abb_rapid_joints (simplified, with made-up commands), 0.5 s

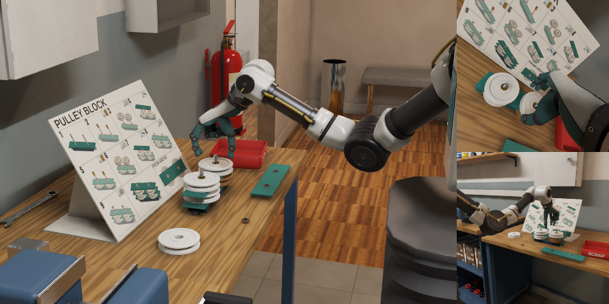R joints 35 28 83 27 -81 -2, 585 -422 973, 0 -1 -100, 100 -4 0, 69, tips 15 5 125, 24 88 126, 6 88 126, -10 41 66, -22 39 59. Torso joints 388. Base. Camera 162 1005 1485, 25 -91 -33, -97 -26 0
MoveAbsJ [34.9,27.9,83.0,26.5,-80.8,-1.6], v10, fine, tool0;
g_MoveTo 68.7;
Set_thumb [14.7,4.8,124.6];
Set_index [23.5,88.5,125.7];
Set_middle [6.1,88.4,125.7];
Set_ring [-10.0,40.6,66.3];
Set_little [-21.6,39.5,59.1];
Set_torso [387.8];
Set_base [0.0,0.0,0.0];

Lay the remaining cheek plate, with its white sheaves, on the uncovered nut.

MoveAbsJ [33.5,23.9,76.1,23.2,-72.6,-3.9], v150, fine, tool0;
g_MoveTo 68.3;
Set_thumb [14.8,5.0,124.6];
Set_index [23.6,88.3,125.7];
Set_middle [6.2,88.2,125.7];
Set_ring [-10.0,40.6,66.4];
Set_little [-21.0,39.5,58.4];
